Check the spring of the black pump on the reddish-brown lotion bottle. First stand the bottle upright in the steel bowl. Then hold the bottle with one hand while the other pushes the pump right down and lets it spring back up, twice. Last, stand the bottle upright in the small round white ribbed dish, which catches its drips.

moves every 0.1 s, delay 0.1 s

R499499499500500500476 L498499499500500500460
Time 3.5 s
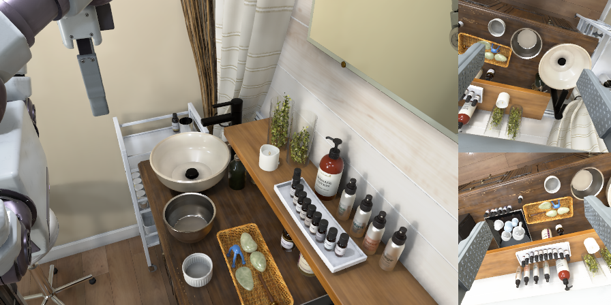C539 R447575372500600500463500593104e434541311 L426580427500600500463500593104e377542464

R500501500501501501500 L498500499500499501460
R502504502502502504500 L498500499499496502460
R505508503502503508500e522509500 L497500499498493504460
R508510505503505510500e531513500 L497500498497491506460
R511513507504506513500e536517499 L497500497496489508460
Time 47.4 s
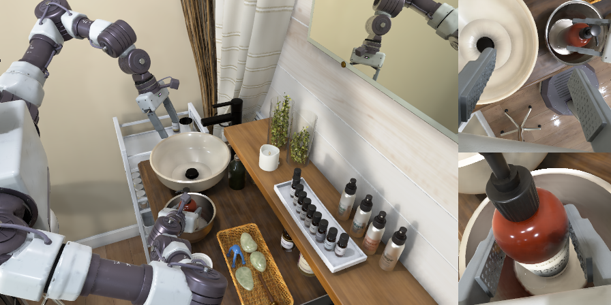C539 R469726450520550585597500477059e484665337 L455669480537592489472500404080e374593513

hold
hold
hold
hold
hold
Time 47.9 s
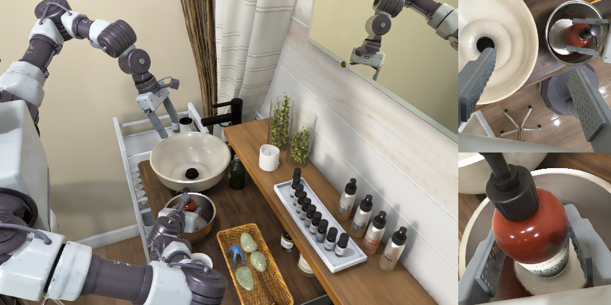C539 R469726450520550585597500477059e484665337 L455669480537592489472500404080e374593513

hold
hold
hold
hold
hold
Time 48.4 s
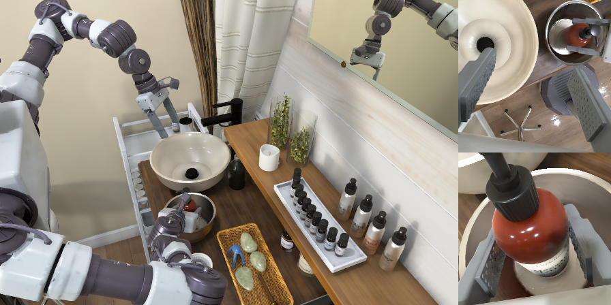C539 R469726450520550585597500477059e484665337 L455669480537592489472500404080e374593513

hold
hold
hold
hold
hold
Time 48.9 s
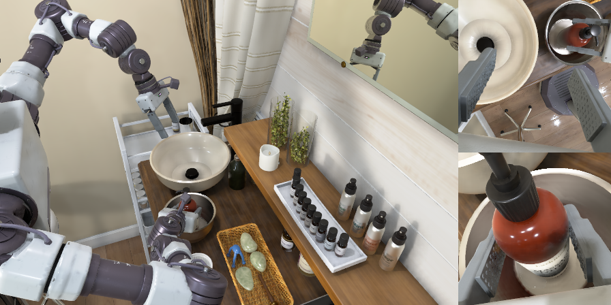C539 R469726450520550585597500477059e484665337 L455669480537592489472500404080e374593513

hold
hold
hold
hold
hold
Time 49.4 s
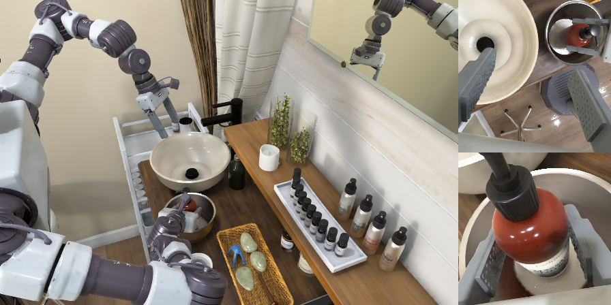C539 R469726450520550585597500477059e484665337 L455669480537592489472500404080e374593513

hold
hold
hold
hold
hold
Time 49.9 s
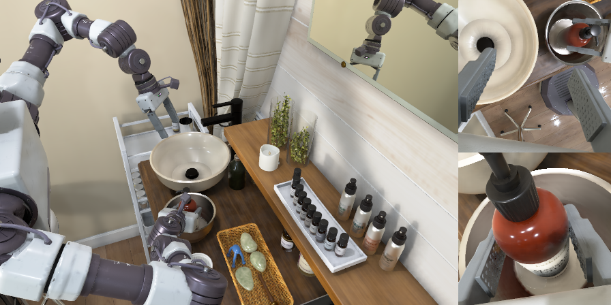C539 R469726450520550585597500477059e484665337 L455669480537592489472500404080e374593513

hold
hold
hold
hold
hold
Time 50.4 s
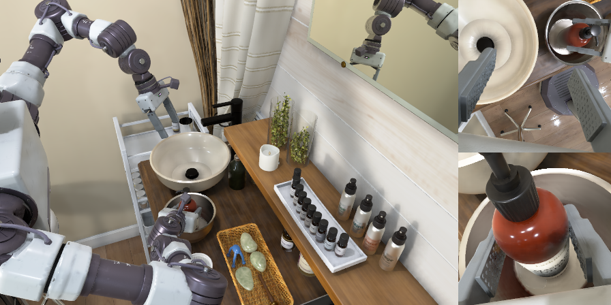C539 R469726450520550585597500477059e484665337 L455669480537592489472500404080e374593513

hold
hold
hold
hold
hold
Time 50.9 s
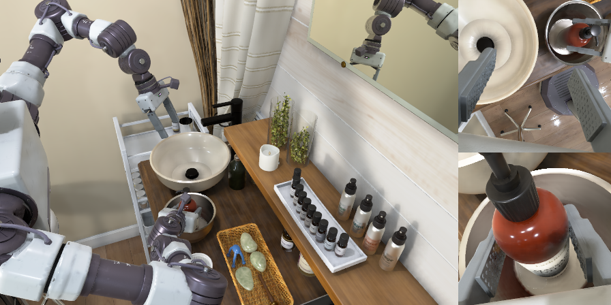C539 R469726450520550585597500477059e484665337 L455669480537592489472500404080e374593513

hold
hold
hold
hold
hold
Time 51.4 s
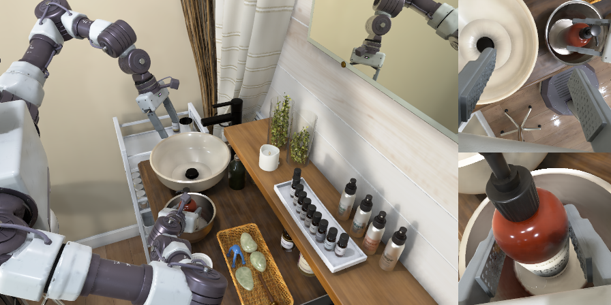C539 R469726450520550585597500477059e484665337 L455669480537592489472500404080e374593513

R499493498
R499485498e506488502
R499474499
R499466499
R500458499
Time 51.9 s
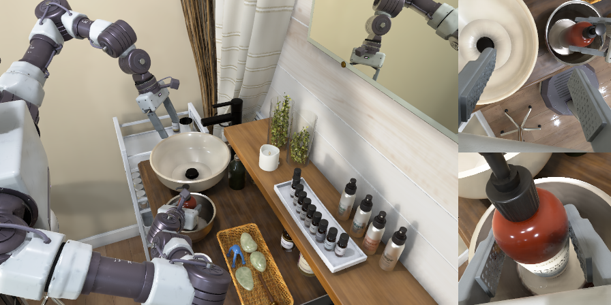C539 R468719450520550584597500477059e487658337 L455669480537592489472500404080e374593513

R500452498
R500450494500499500500e513459498
R502452487e512457491
R505469472500498500500e507470473
R508490457500496500500e500489452
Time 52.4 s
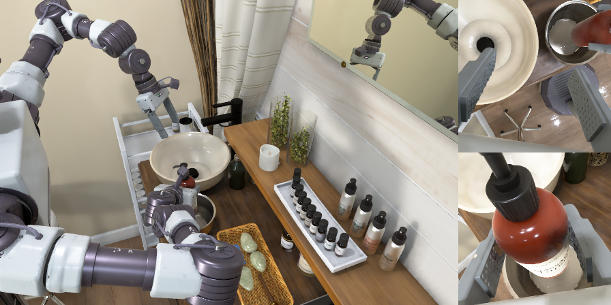C539 R469695447519550585598500478059e493640331 L455669480537592489472500404080e374593513

R510502449501495500500e495498439
R510506447501496500500
R509509449500496500500
R507511453500496500500
R507514460500496500500
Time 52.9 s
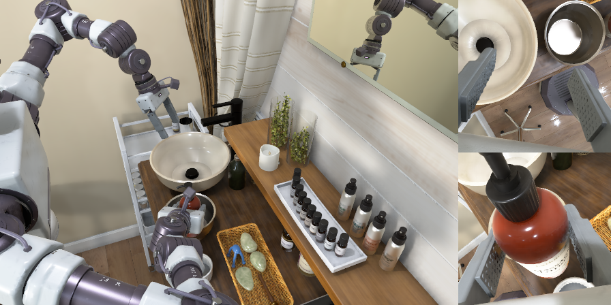C539 R475697420512550586599500486059e487640300 L455668479537592489472500404080e373593513

R506517466e485502467
R504519476500498500500e490504483
R502520485
R501518493
R499514497
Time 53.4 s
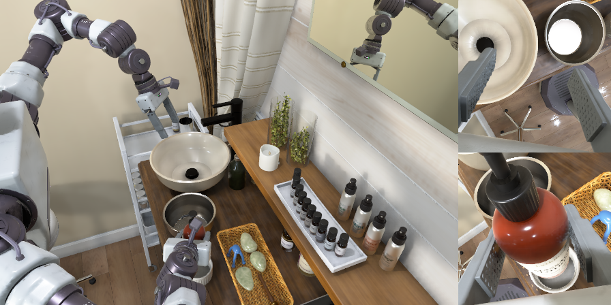C539 R477708407508550586600500490059e481643290 L455668479537592489472500404080e374593513

R498507499
hold
hold
R499499499
hold
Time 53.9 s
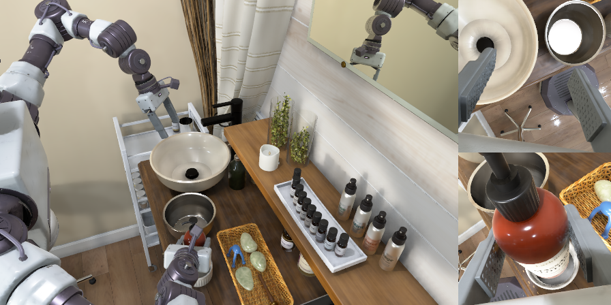C539 R477711407509550586599500490059e481644290 L455669480537592489472500404080e374593513

hold
hold
hold
hold
hold
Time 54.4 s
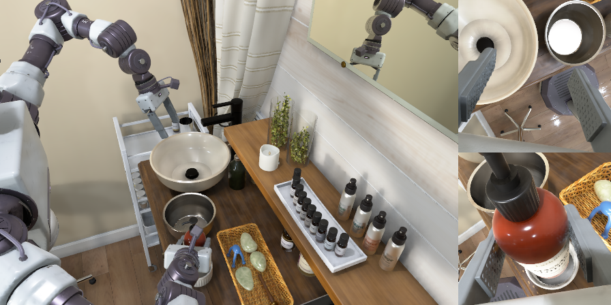C539 R477711407509550586599500490059e481644290 L455669480537592489472500404080e374593513

hold
hold
hold
R499505500
R499513500
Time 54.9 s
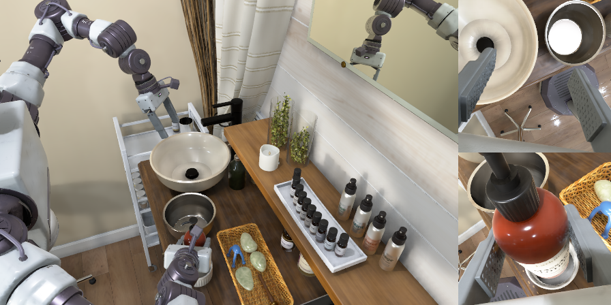C539 R477711407509550586599500490059e481645291 L455668480537592489472500404080e374593513

R499519499501500500500
R499522499
R500520499
R499516499
R499512499
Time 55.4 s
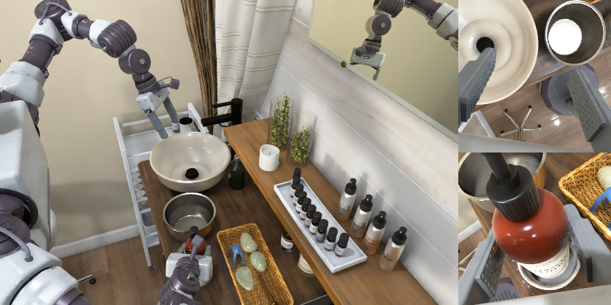C539 R478721407508549587599501490059e480652293 L455669480537592489472500404080e374593513

R499507499
R499504499
R499502499
R499501499
hold
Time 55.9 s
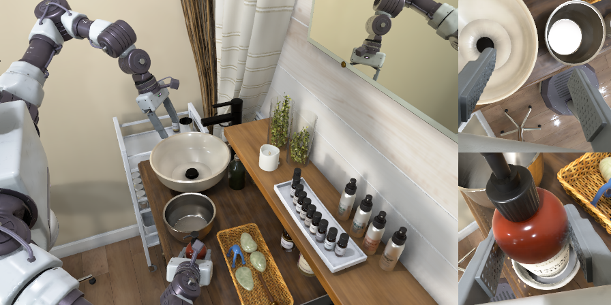C539 R478725407509549587599500490059e480654293 L455668479537592489472500404080e374593513

hold
R500499499
hold
hold
R499499499
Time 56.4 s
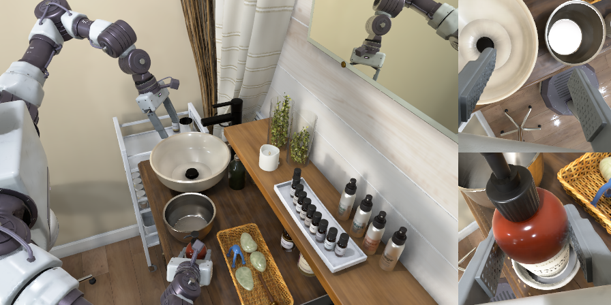C539 R478725407508549587599501490059e480654293 L455669480537592489472500404080e374593513

hold
hold
hold
hold
R499499499500500500519
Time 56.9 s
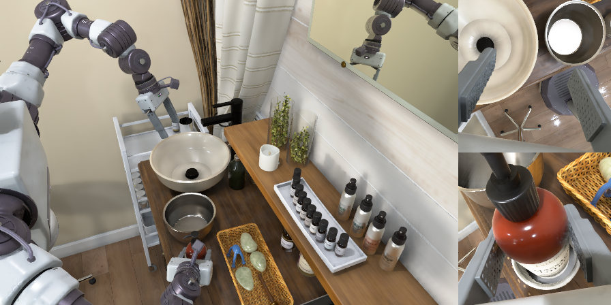C539 R478725407509549587599500490059e480654293 L455669480537592489472500404080e374593513

R499500499
R499501499
hold
hold
hold
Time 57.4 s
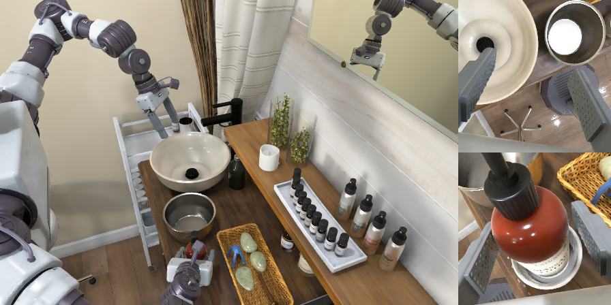C539 R478725407509549587599500490078e480654294 L455668480537592489472500404080e374593513

R499499498500500500507
R498497494
R498493488
R497488479
R496484473500500500515
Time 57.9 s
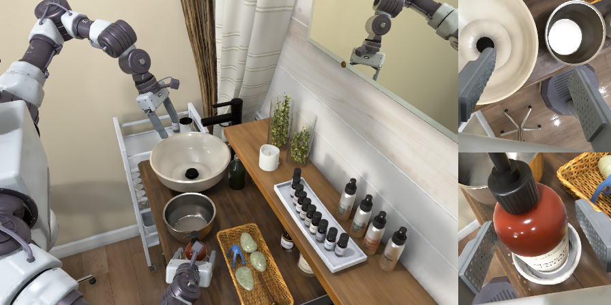C539 R477723404509549586599501490085e478652289 L455669480537592489472500404080e374593513

R496482469
R496481468
R496483471
R496486476
R497489481
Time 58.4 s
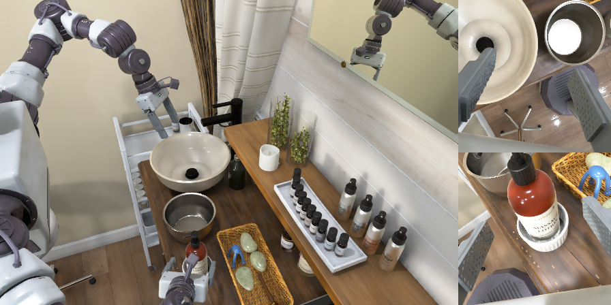C539 R475715388509550586599501490100e470642273 L455668479537592489472500404080e374593513

R498491486
R498495492
hold
hold
hold
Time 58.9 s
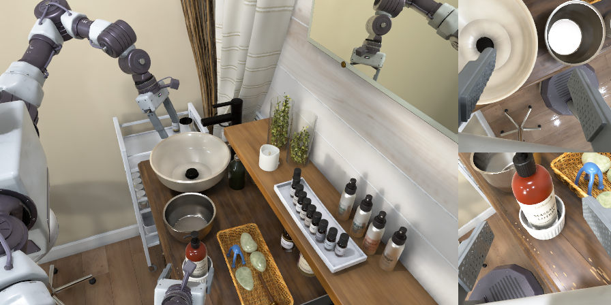C539 R475712383509550586599501490100e467640269 L455668479537592489472500404080e374593513

hold
hold
hold
hold
hold
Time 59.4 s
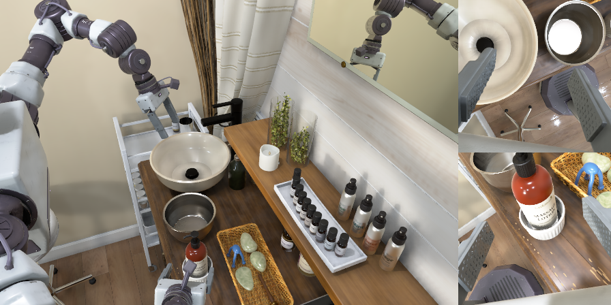C539 R475712383509550586599501490100e467640269 L455668479537592489472500404080e374593513

hold
hold
hold
hold
hold
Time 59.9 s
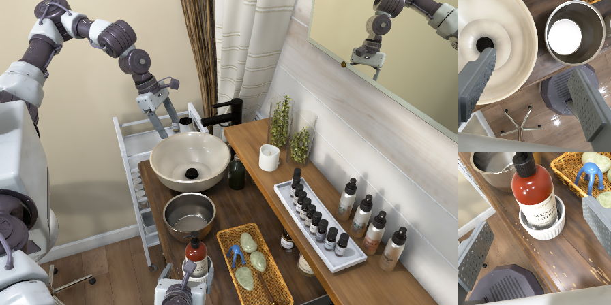C539 R475712384509550586599501490100e467640269 L455668479537592489472500404080e374593513

hold
hold
hold
hold
hold
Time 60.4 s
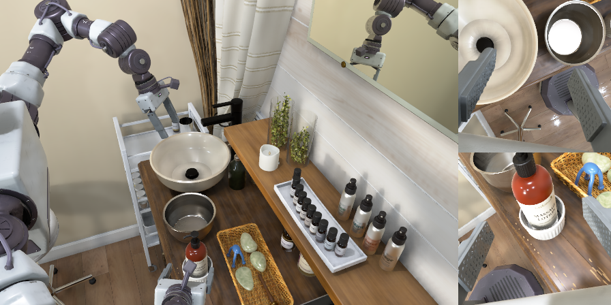C539 R475712384509550586599501490100e467640269 L455668479537592489472500404080e374593513

done
